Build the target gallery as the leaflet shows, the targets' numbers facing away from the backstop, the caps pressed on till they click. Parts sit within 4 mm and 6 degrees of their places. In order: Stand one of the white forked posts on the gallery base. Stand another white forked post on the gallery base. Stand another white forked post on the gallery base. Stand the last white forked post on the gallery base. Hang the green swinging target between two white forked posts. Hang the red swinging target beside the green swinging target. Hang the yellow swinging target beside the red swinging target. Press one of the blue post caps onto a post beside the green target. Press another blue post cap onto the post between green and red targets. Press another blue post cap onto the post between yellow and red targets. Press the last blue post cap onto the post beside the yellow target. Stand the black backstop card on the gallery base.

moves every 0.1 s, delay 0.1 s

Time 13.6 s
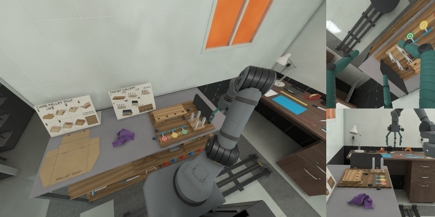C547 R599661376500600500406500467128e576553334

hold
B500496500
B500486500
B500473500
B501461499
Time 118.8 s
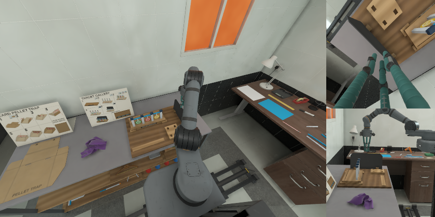C547 R543678425496600498406496465025e535578374

hold
hold
R500516500
R499531500499500501500
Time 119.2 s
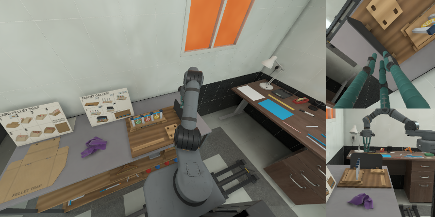C547 R543678425496600498406496465025e535578375

R499529500
R500518500
R500507499
hold
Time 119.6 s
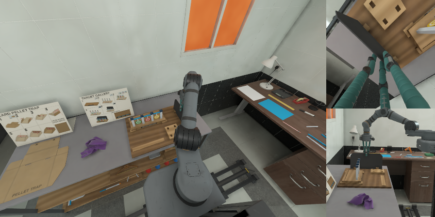C547 R543689425496600497406495465025e536584377

R500500500
R500501501501500500475
hold
R500499500500500500500
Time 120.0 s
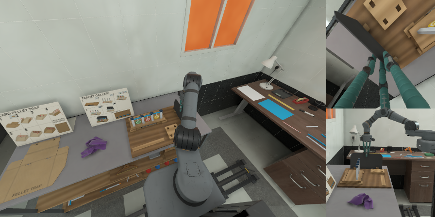C547 R543690425496600498406495465024e536584378

hold
hold
hold
hold
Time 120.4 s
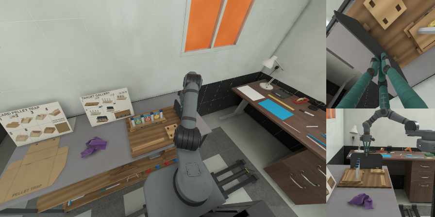C547 R543689425496600498406495465008e536584378

hold
hold
hold
R500482500500501500500
R500462500500503500500
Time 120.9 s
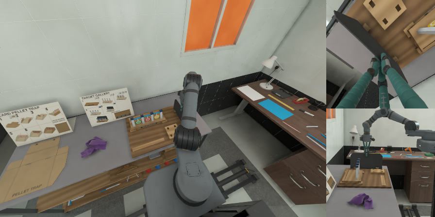C547 R543689425495600498406495466007e536582377

R496446500500510500500
R490439500500517500500
R481438500499520500500
R472441501499521500500
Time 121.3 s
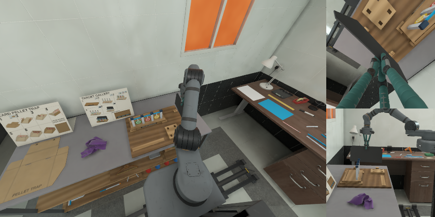C547 R541668425495600500402495479007e534573372

R462446502500521500500
R455452502500521501500
R447460502500521501500
R441469502500521500500
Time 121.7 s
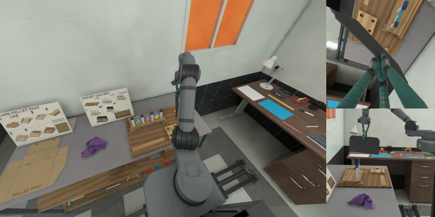C547 R526644426495600502401495511007e525565366

R436479502500521500500
R433489502500520501500
R433499502500520501500
R434508502500521501500
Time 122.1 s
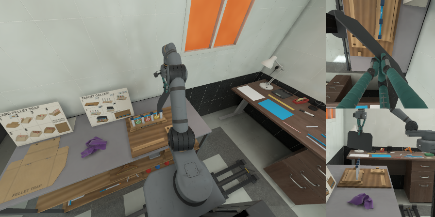C547 R496634427495600504411494545007e505568367

R437520503501521500500
R441529503501520500500
R448539502501520501500
R456547502502521501500
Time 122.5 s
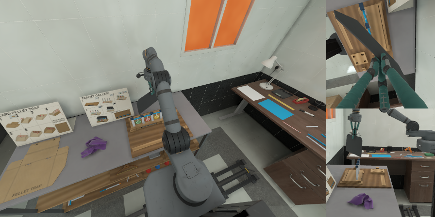C547 R473642428497600505427495568007e492576369

R466554503502521501500
R475559503502520501500
R485559502502519501500e481526499
R492552502502516501500
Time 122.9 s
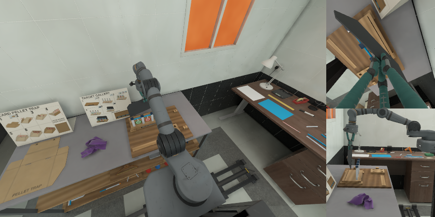C547 R457665428499600506451494587007e480587369

R498534501501509500500
R501516501501503500500
R502505501
R501501500
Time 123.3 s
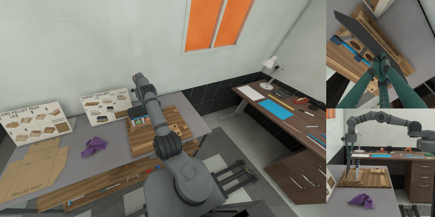C547 R455681429499600508465492593007e476594368

R500500500500500500500
hold
hold
R500502503
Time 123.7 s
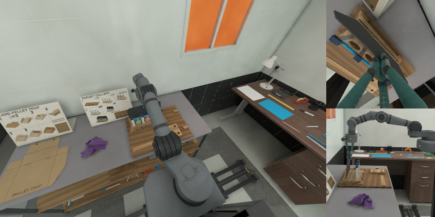C547 R455681429499600508465492593007e476594369

R500504506501500501500
R500505506
R500505503
R499503502
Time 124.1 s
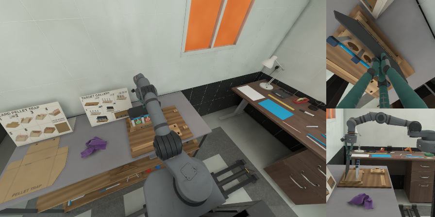C547 R455683430498600509465491593007e476597370

R498502502
R496502500
R497502499
R500503499500501501500
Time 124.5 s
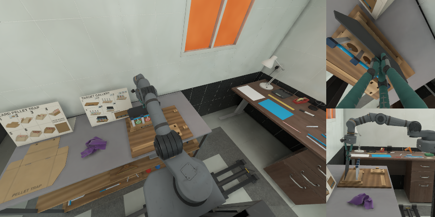C547 R454683431498600509465491593007e476598370

R502504500499500502500
R501506501
R500507500
R500504500
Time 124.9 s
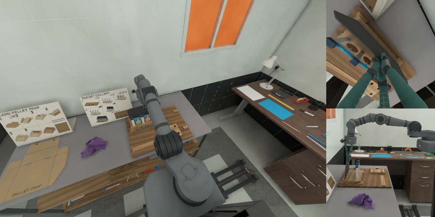C547 R454686431497600508465491593007e476600371

hold
hold
R499502503500500500510
R497503506500500500506
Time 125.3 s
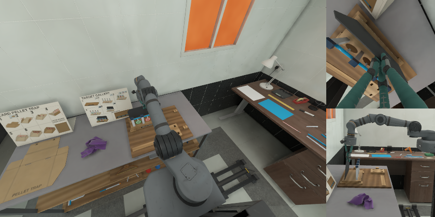C547 R454686431497600508465491593007e477600371

R497503508
R498503507
R499502505
R499501503
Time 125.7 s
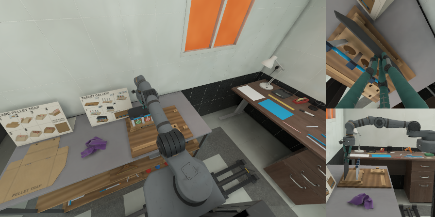C547 R454688434497600508466491593013e478606373

hold
hold
hold
R499500500500500500512
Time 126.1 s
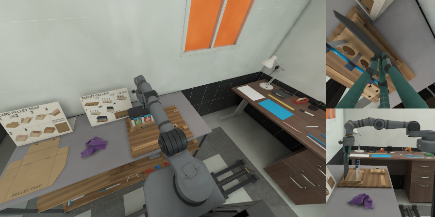C547 R453688434497600508466491593013e478609374

hold
hold
hold
hold
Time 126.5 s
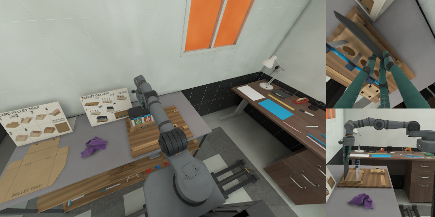C547 R453688434497600508466491593025e478610374

hold
R500493500
R501484499
R501474497
R502466495
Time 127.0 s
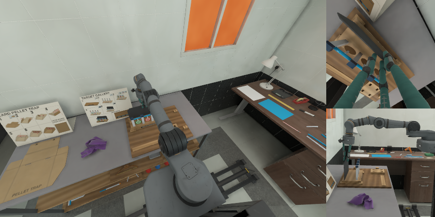C547 R453683434497600509466491593025e478607374

R504464490
R507466482
R510474472
R512483466
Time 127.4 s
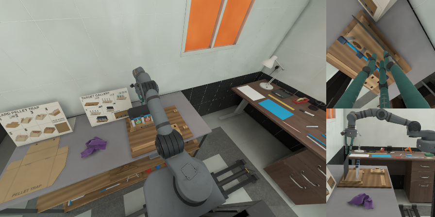C547 R456667427497600509466490593025e478583366

R509492476
R504498491
hold
hold
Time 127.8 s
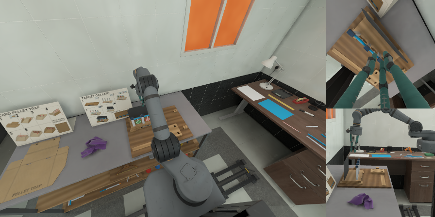C547 R458665421497600509466490593025e479576360

hold
hold
hold
hold
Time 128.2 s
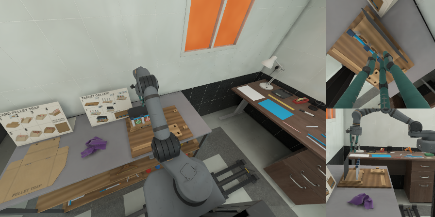C547 R458665421497600509465491593025e479576361

R500500500
hold
hold
hold
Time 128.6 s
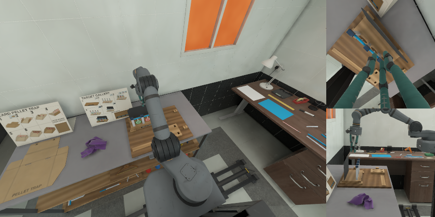C547 R458665421497600508465491593025e479576361

hold
hold
hold
hold
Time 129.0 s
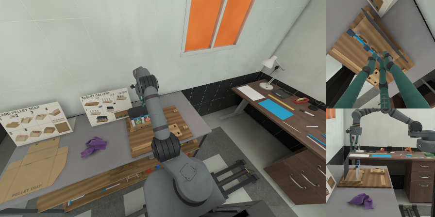C547 R458665421497600508465491593025e479576361

hold
hold
hold
hold
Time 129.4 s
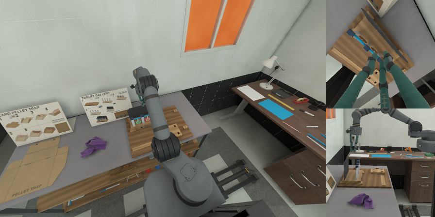C547 R458665421497600508465491593025e479576361

done
